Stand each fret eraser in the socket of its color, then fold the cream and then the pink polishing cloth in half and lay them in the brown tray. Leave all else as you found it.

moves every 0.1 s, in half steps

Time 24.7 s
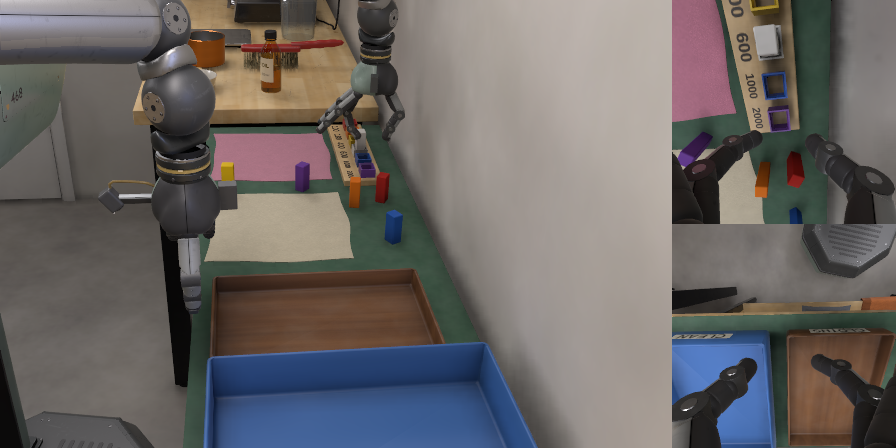C529 R459623442500600500483500599052t500465645i523603629m500534647r477603629e402535398 L523638597500600500599500490041t500530645i523398629m500472647r477398629e452547622

L516510393500526500500
L512506409500522500500
L509504433499518498500
L506504457499512498500e512500455
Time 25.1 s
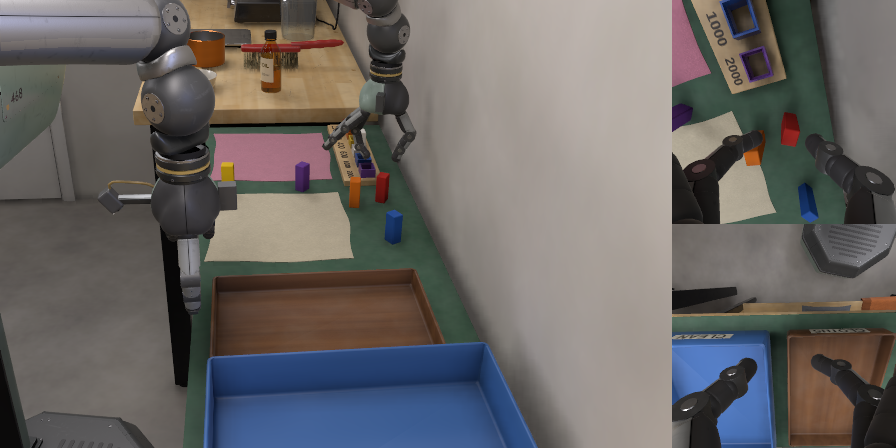C529 R459623441500600500483500599052t500465645i523603629m500534647r477603629e402535398 L526640579500600500597500474041t500530645i523398629m500472647r477398629e458548608

L502502479500506500500e506500471
hold
hold
hold
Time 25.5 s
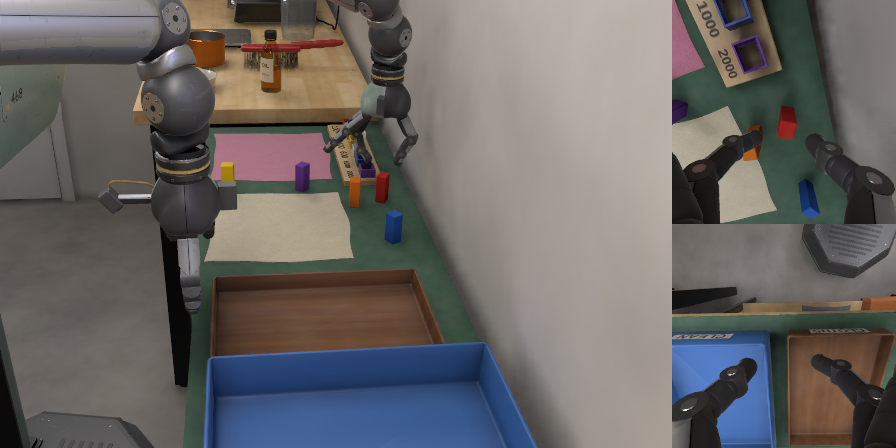C529 R459623442500600500483500599052t500465645i523603629m500534647r477603629e402535398 L526640577500600500596500473041t500530645i523398629m500472647r477398629e458548605

hold
hold
L497498503
L497498505
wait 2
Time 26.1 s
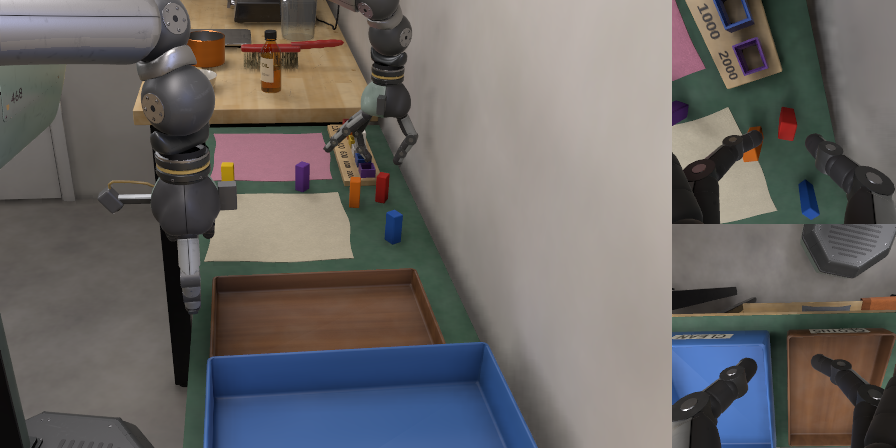C529 R459623442500600500483500599052t500465645i523603629m500534647r477603629e402535398 L526640578500600500596500473041t500530645i523398629m500472647r477398629e458548605

L498500499500502500500
L498512494500510500500
L498524488499516498500
L499530490499512498500
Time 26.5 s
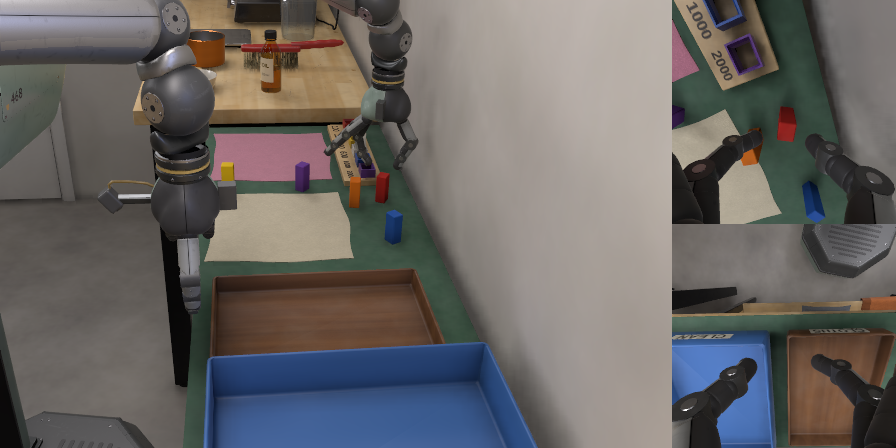C529 R459623442500600500483500599052t500465645i523603629m500534647r477603629e402535398 L527643576500600500594500467041t500530645i523398629m500472647r477398629e459549604

L497532497
L498530501500502500500
L499526502
L496516501
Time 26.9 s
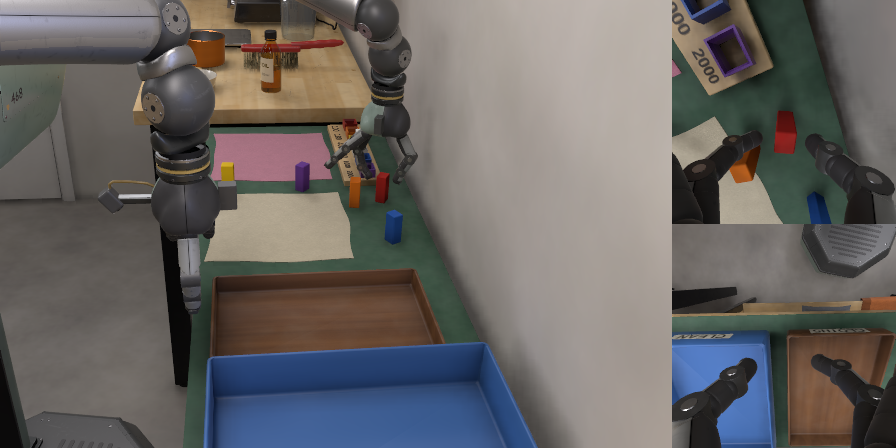C529 R459623442500600500483500599052t500465645i523603629m500534647r477603629e402535398 L527650576500600500593500464041t500530645i523398629m500472647r477398629e460553603

L496504501
hold
hold
Lt500496500m500504500
Lt500495500m500505500
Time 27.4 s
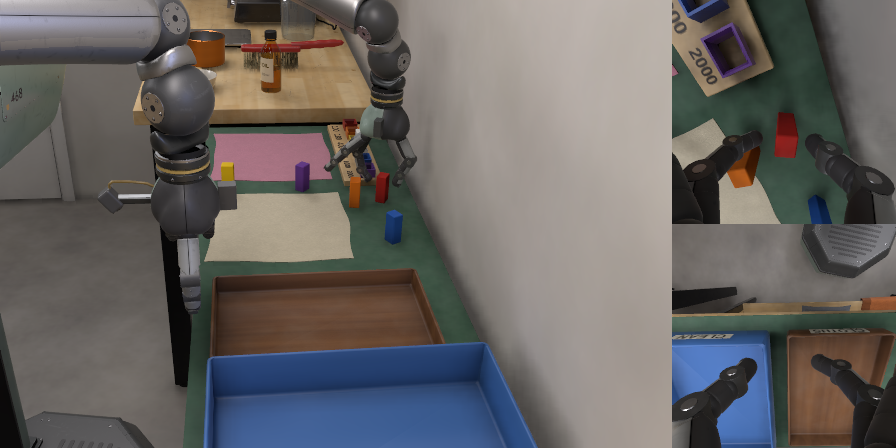C529 R459623442500600500483500599052t500465645i523603629m500534647r477603629e402535398 L527650576500600500593500464039t500529645i523398629m500472647r477398629e460553604

Lt500495500m500505500
L498498501t500495500m500505500
Lt500495500m500505500
Lt500495500m500505500
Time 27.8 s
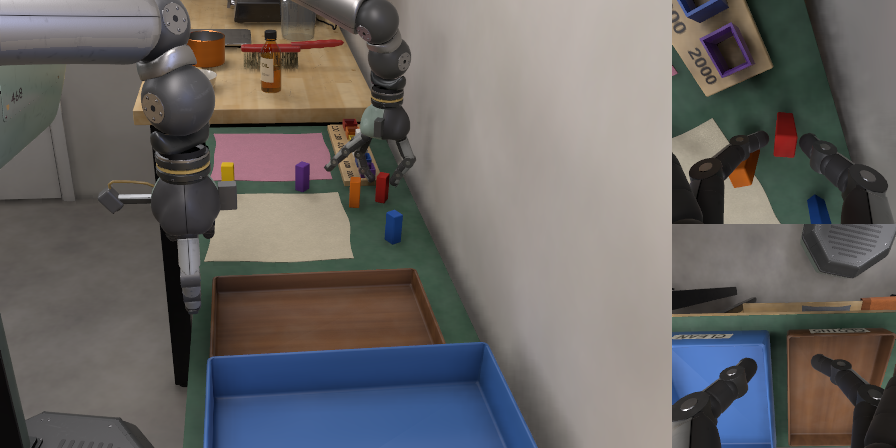C529 R459623442500600500483500599052t500465645i523603629m500534647r477603629e402535398 L527650576500600500593500464027t500523645i523398629m500479647r477398629e460553603

Lt500495500m500505500
Lt500495500m500505500
Lt500495500m500505500
Lt500495500m500506500
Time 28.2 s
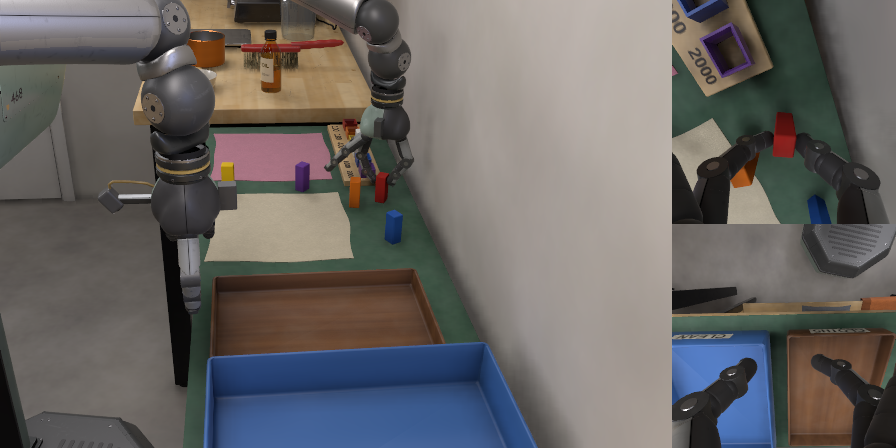C529 R459623442500600500483500599052t500465645i523603629m500534647r477603629e402535398 L527650576500600500593500464016t500518646i523398629m500484648r477398629e460553603

Lt500497499m500506498
Lt500493497i500505504m500513495r500505504
L499494502t500488495i500506505m500519491r500506505
L499474502t500487494i500506505m500519491r500506505
L496448501t500486495i500506505m500520491r500506505
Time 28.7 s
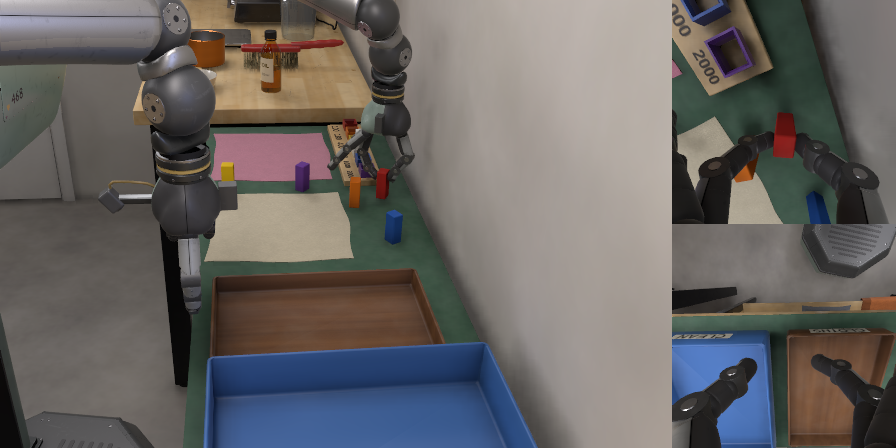C529 R459623442500600500483500599052t500465645i523603629m500534647r477603629e402535398 L527647576500600500593500464014t500517645i523403634m500485647r477403634e460552603

L496426499t500487495i500506505r500506505
L495414506500498500500i500507505r500507505
L492418528500494500500i500507504r500507504
L488430556500490500500
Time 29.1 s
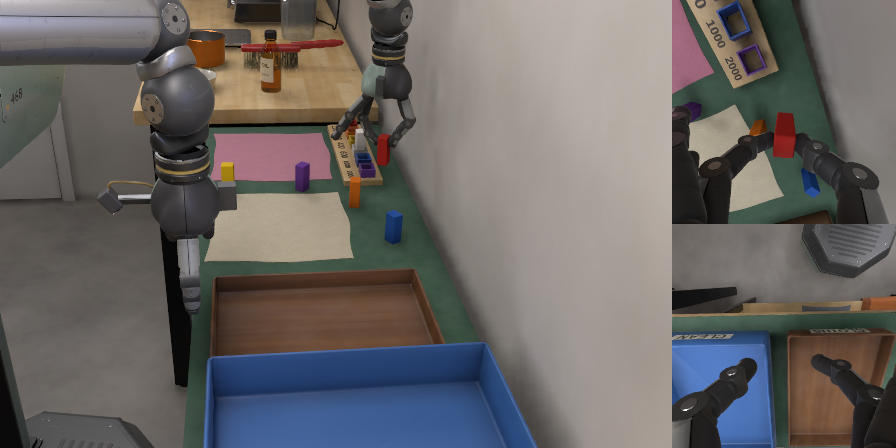C529 R459623441500600500483500599052t500465645i523603629m500534647r477603629e402535398 L526630579501600500594499467014t500517645i523412640m500485647r477412640e457543605

L482460593501486502500i500506504r500506504
L478486623501482502500i500507504r500507504
L476500635500478500500
L476500637500478500500i500502501r500502501
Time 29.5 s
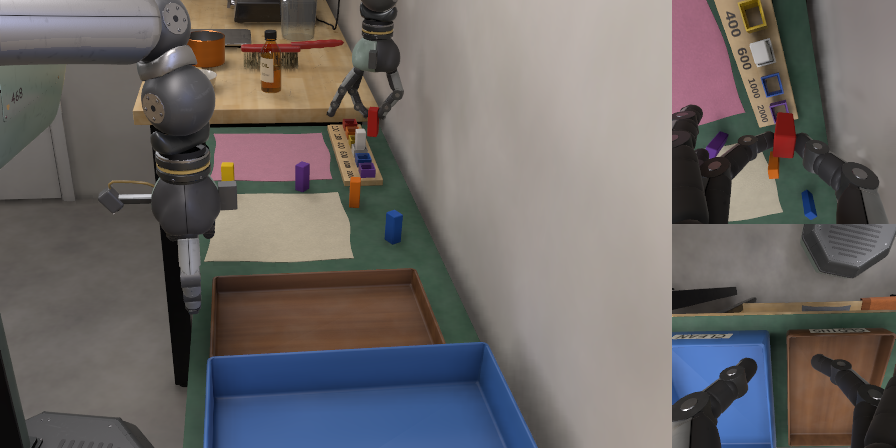C529 R459623442500600500483500599052t500465645i523603629m500534647r477603629e402535398 L522626605500600500598500481014t500517645i523419644m500485647r477419644e451540620

L475498633500478500500i500502501r500502501e473502556
L474498631500478500500
L476498630500480500500
L477500632502480501500
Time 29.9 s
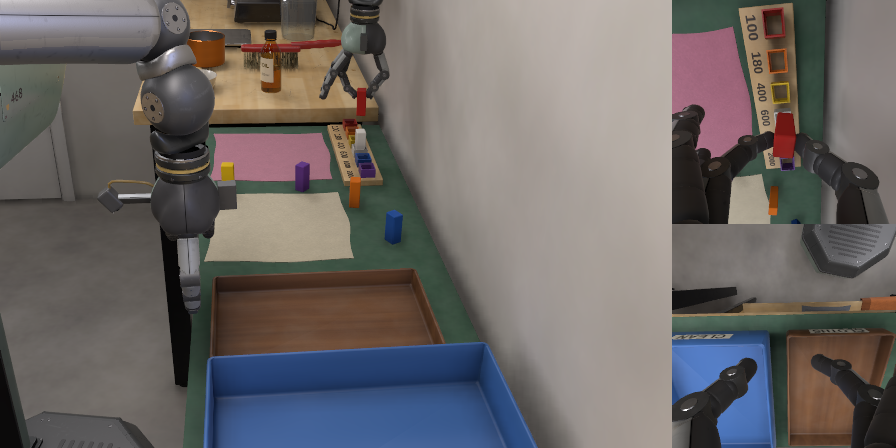C529 R459623442500600500483500599052t500465645i523603629m500534647r477603629e402535398 L518626634500600499600500496014t500517645i523420644m500485647r477420644e444541633

L476498630502478499500
L477502624500478500500
L481524596500484500500
L486546565502490499500
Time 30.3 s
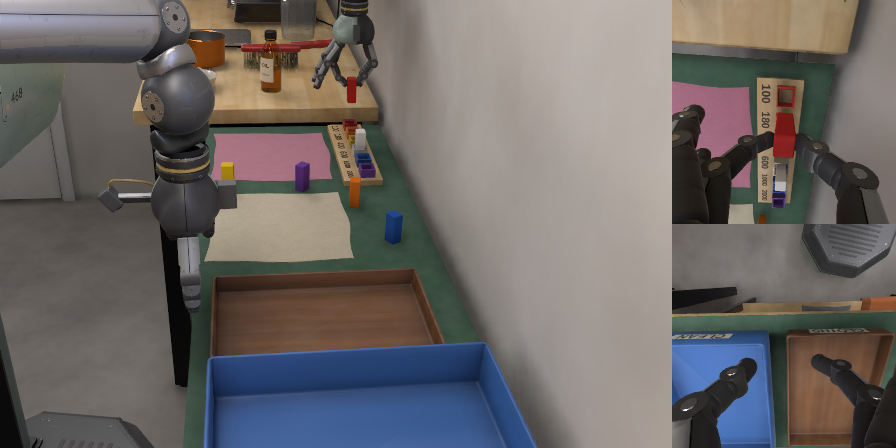C529 R459623442500600500483500599052t500465645i523603629m500534647r477603629e402535398 L514630658500600499599500510014t500517645i523420645m500485647r477420645e442546638

L492552529
L496544507502498499500
L498524499
hold
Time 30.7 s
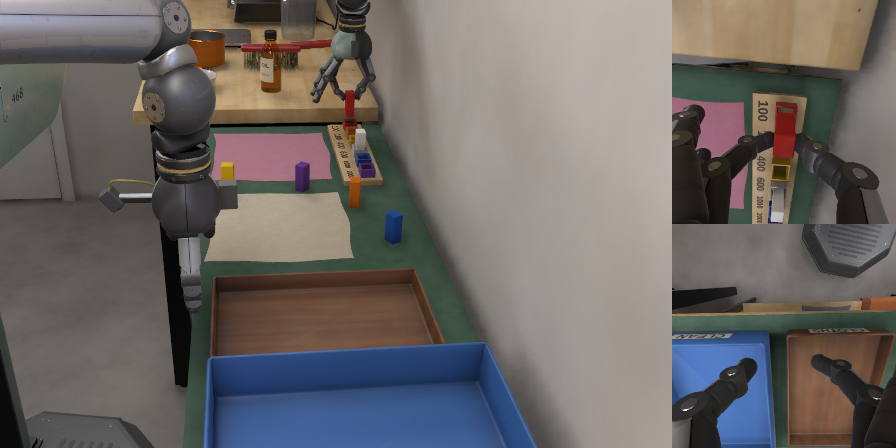C529 R459623442500600500483500599052t500465645i523603629m500534647r477603629e402535398 L513638660500600500599500512014t500517645i523420645m500485647r477420645e442551640

hold
hold
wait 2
L499498496
L498498494
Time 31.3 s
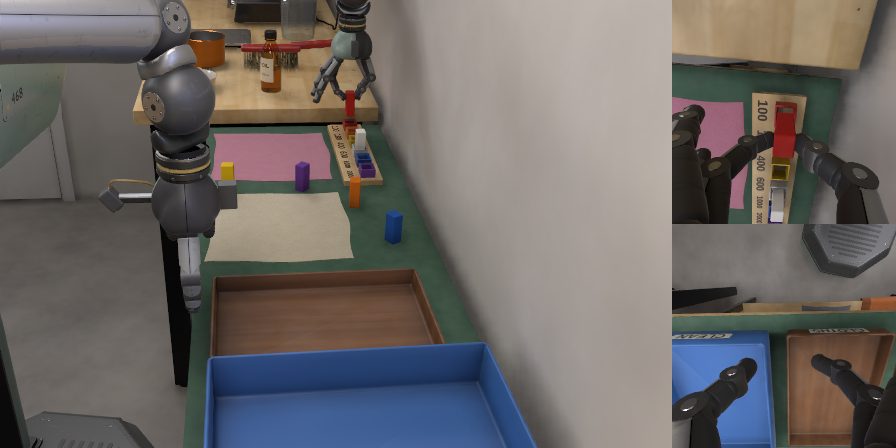C529 R459623442500600500483500599052t500465645i523603629m500534647r477603629e402535398 L513638660500600500599500512014t500517645i523420645m500485647r477420645e442551640

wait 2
L496496499
hold
L498502499
L499510498500498500500
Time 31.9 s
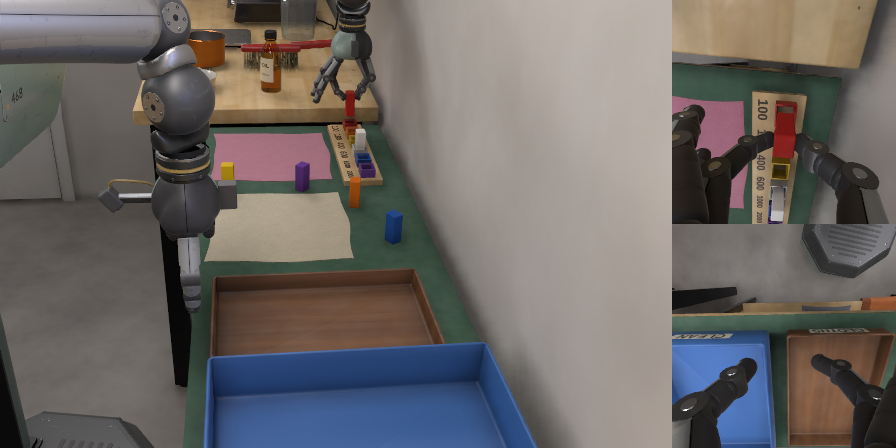C529 R459623442500600500483500599052t500465645i523603629m500534647r477603629e402535398 L513638660500600500599500512014t500517645i523420645m500485647r477420645e442551640

L499516498
L498518499500498500500
L496522499
L496524499
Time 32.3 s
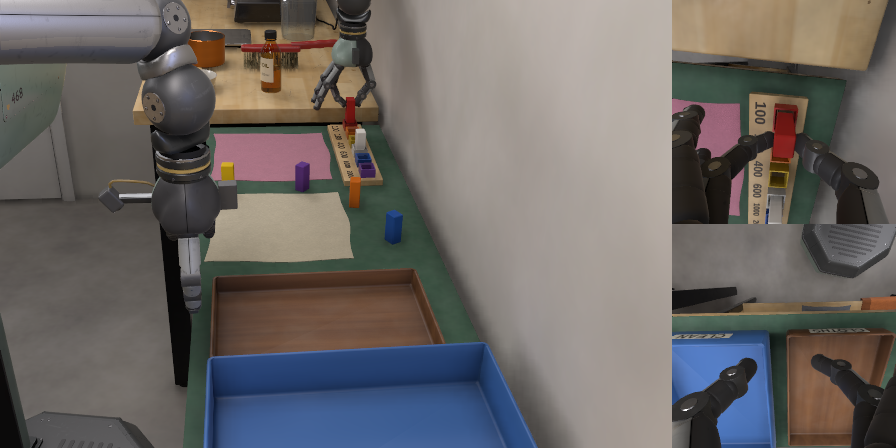C529 R459623442500600500483500599052t500465645i523603629m500534647r477603629e402535398 L514643660500600500599500513014t500517645i523420645m500485647r477420645e442554640

L498520499
L498514499e509522495
L498508499
hold
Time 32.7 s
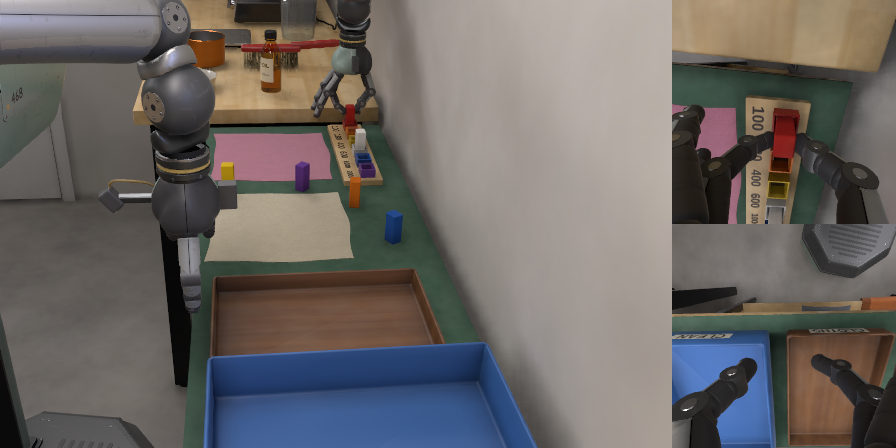C529 R459623442500600500483500599052t500465645i523603629m500534647r477603629e402535398 L514647660500600500599500513014t500517645i523420645m500485646r477420645e443557641

hold
Lt500490497m500515494
L498496499t500497499m500505498
Lt500501500m500499500
hold
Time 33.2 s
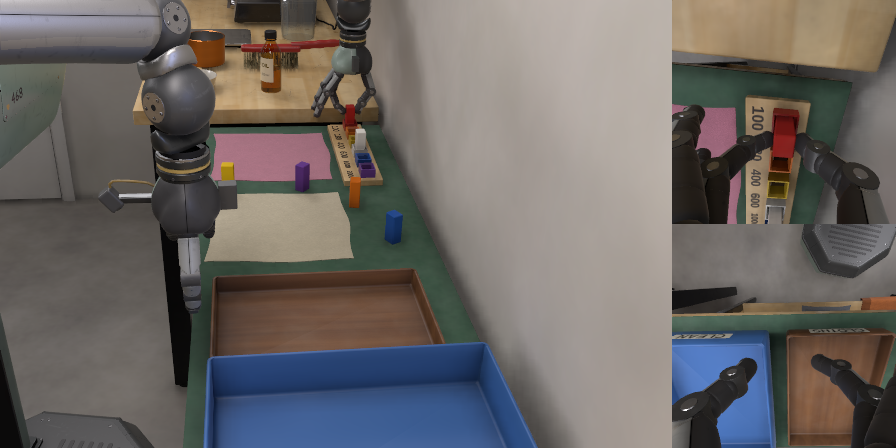C529 R459623442500600500483500599052t500465645i523603629m500534647r477603629e402535398 L514647660500600500599500513017t500518645i523420645m500483647r477420645e443557640

Lt500501500
Lm500500499
Lt500503500m500498500
Lt500507500i500493496m500493500r500493496
Lt500511500i500487492m500490500r500487492
L496494499i500483489m500490500r500483489
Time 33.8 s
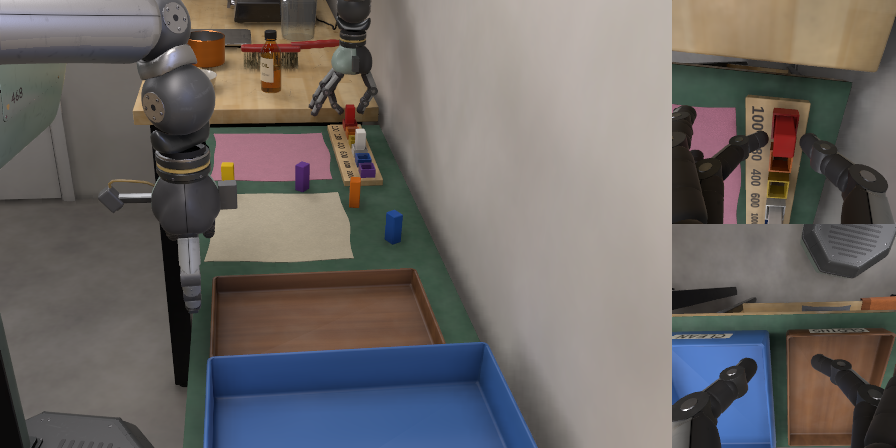C529 R459623442500600500483500599052t500465645i523603629m500534647r477603629e402535398 L514646660500600500599500513033t500526645i523411640m500476647r477411640e443557640

L496474499i500487491m500494500r500487491
L492454494500498500500i500490492r500490492
L475448472500484500500i500494495r500494495
L453456447500470500500
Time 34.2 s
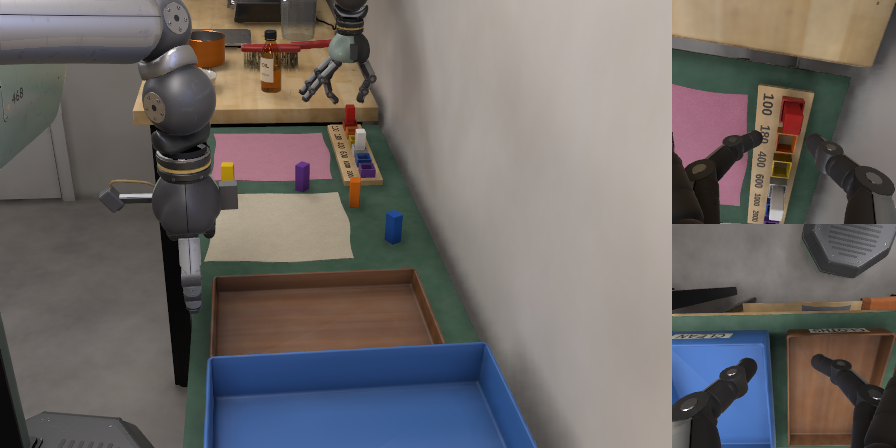C529 R459623442500600500483500599052t500465645i523603629m500534647r477603629e402535398 L511638656500600500598500521041t500530645i523399631m500472647r477399631e440552643

L433476424500456500500i500498498r500498498
L420494407498448501500
L416504400498442501500e446504543
L412506395498440501500e459498529
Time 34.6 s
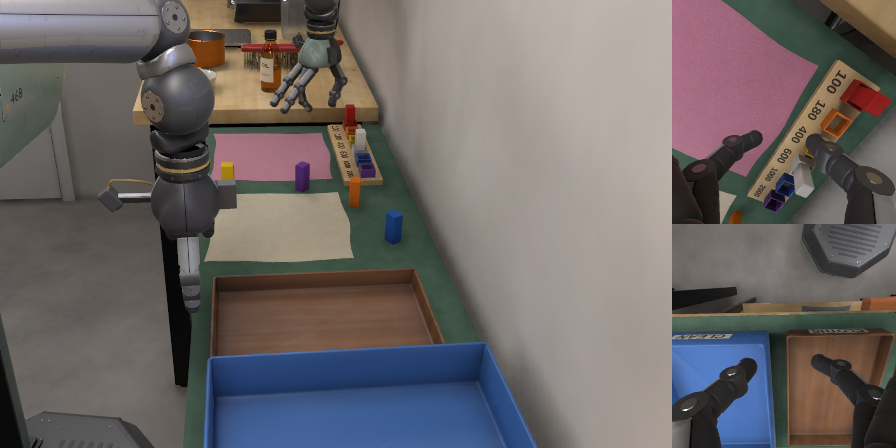C529 R459623442500600500483500599052t500465645i523603629m500534647r477603629e402535398 L494637637501600501582499557041t500530645i523398629m500472647r477398629e425552655

L412506393498440501500e467500522
L410508393496438501500e479506515
L411508397497440503500e491496505
L411506397497440503500e501486496
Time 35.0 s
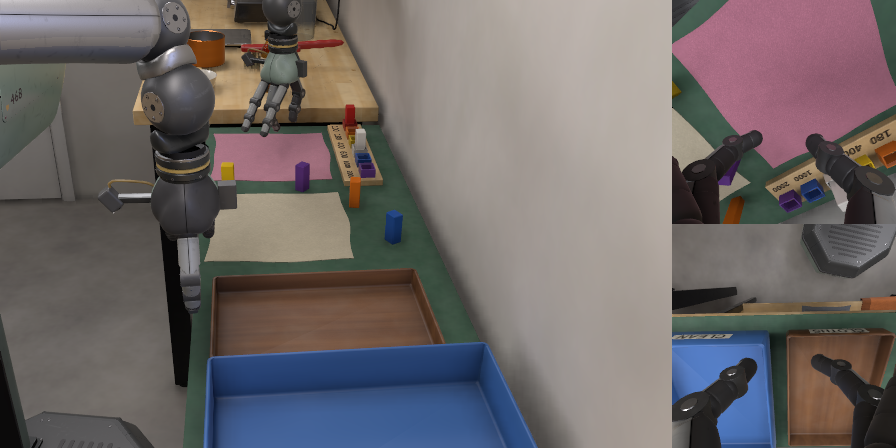C529 R459623442500600500483500599052t500465645i523603629m500534647r477603629e402535398 L475638614501600501549499587041t500530645i523398629m500472647r477398629e419552659

L410506393497440503500e513486488
L410508395499440502500e525492484
L416508402499444502500e534488475
L424508412497450503500e536482468
